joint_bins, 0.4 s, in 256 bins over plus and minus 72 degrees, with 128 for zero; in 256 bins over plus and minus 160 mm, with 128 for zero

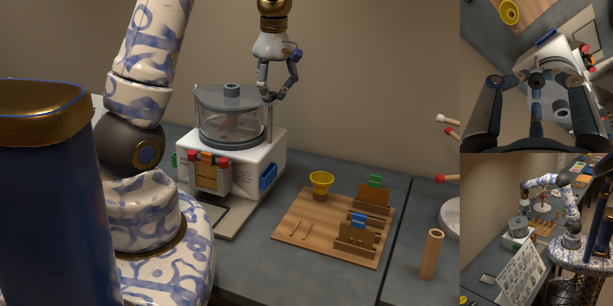R joints 37 20 19 99 -7 62 -116, 476 -162 263, -1 0 -100, -20 98 0, 23, tips 0 -20 147, 17 9 146, -17 10 147. Torso joints 572. Base. Camera -509 -299 654, 85 21 -48, 23 -97 -2

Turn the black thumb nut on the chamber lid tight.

132 129 133 128 126 128 101 15 128 128 128 128 128 128 128 128 128 128 128 128 128
